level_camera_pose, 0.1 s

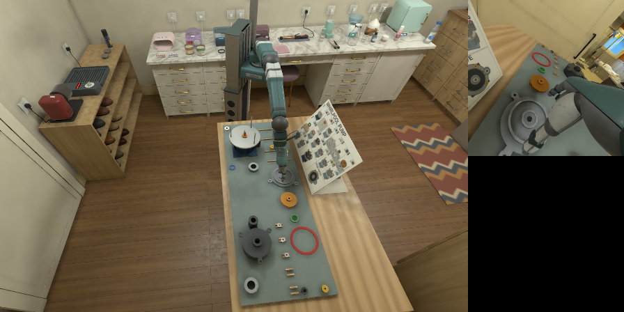R 245 959 679, 17 99 -3, -16 0 -99, 72, tips 15 -12 123, 15 105 124, 6 44 74. Base. Camera 1921, 0 78 63, 100 0 0
R561740420517599497484500401072t500500500i500500500m500500500 B500500500

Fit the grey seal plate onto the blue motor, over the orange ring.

R561743420517599497484500401072t500500501
